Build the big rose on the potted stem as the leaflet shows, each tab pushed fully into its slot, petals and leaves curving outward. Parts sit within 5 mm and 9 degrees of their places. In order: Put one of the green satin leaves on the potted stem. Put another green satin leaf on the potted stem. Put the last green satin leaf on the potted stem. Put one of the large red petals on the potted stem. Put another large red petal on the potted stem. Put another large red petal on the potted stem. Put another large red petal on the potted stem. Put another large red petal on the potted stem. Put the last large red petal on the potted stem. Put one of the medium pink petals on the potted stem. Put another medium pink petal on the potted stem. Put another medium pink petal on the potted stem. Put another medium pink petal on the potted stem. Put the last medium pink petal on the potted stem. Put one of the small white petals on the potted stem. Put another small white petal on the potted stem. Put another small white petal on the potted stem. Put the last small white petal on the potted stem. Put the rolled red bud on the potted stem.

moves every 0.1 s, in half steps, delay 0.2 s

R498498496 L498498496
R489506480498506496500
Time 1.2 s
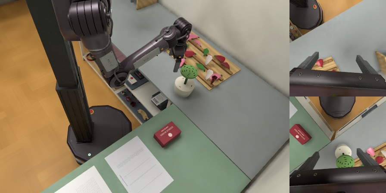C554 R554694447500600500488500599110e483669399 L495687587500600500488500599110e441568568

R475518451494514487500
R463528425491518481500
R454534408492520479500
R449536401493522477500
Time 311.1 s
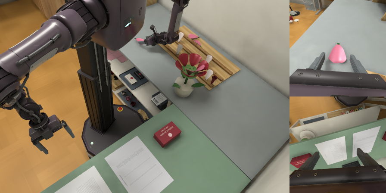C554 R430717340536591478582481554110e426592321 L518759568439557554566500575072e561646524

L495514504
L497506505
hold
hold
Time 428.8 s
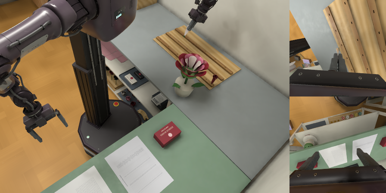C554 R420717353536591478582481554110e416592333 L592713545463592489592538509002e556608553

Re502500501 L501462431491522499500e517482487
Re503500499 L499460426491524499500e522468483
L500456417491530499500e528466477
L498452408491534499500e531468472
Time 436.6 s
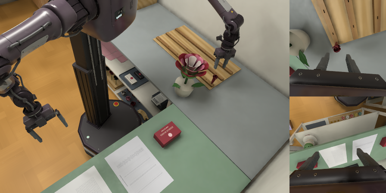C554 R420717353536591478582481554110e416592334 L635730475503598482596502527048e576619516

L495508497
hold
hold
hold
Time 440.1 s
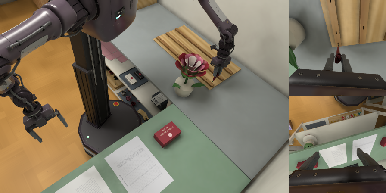C554 R420717353536591478582481554110e416592334 L633740472505598480592504539020e575626511

hold
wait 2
L496462500e505472519
L491424499e507448543
L484398500
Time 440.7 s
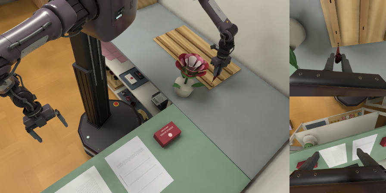C554 R420717352536591478582481554110e416592334 L633740472505598480592504538020e575626512

L474386497
L467382492500498500500
L460384488
L453388486500498500500
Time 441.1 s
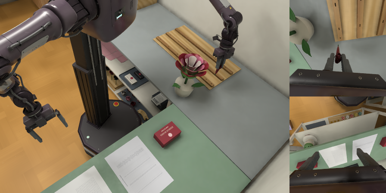C554 R420717353536591478582481554110e416593334 L630719471505598480592503539019e575614525

L446392485e482460538
L437398484502498501500
L428404481502496501500
L416418477500494500500
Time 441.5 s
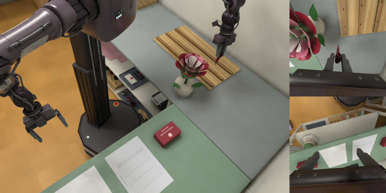C554 R420717353536591478582481554110e416592334 L620694468507598480592502540019e570604536

L404440474500494500500
L398486473501496498500
L402532473501496498500
L424574479
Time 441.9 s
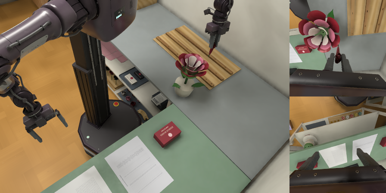C554 R420717353536591478582481554110e416592334 L602677463508598481590501544019e566600543

L450596487499498502500e510520487
L472588493
L489566498
L494536503
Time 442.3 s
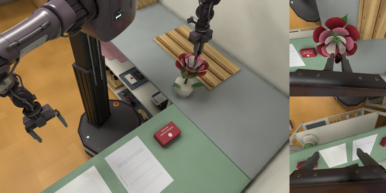C554 R420717352536591478582481554110e416592333 L585691458509598482589500546019e567604541

L498510503
L498500503
hold
hold
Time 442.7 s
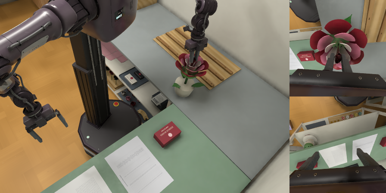C554 R420717352536591478582481554110e416592333 L584700458509598481589500546019e568606540

L502506501
L502512501501500498500
L499514502
L498512503
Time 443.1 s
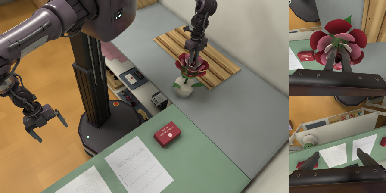C554 R420717352536591478582481554110e416592333 L584700458509598481589500546019e568607540

L498506503
hold
hold
hold
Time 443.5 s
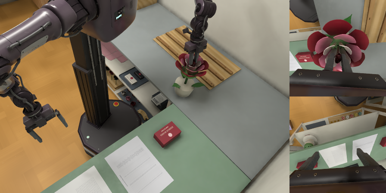C554 R420717352536591478582481554110e416592333 L584703458510598482589500546019e568607539

hold
L498500503
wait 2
L498504503
L498508503
L499510502
L501510503
